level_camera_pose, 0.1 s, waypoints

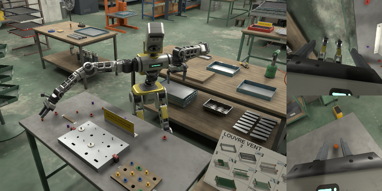R -751 1000 1448, -59 67 -45, -60 1 80, 37. L 232 739 1495, 0 100 0, -94 0 -33, 110. Base. Camera 1051, 0 50 87, 100 0 0
R312750612441567455440501580037 L558685624500600500406500467110 B500500500

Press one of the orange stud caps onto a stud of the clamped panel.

R312753612440567457442501582037 B500500499
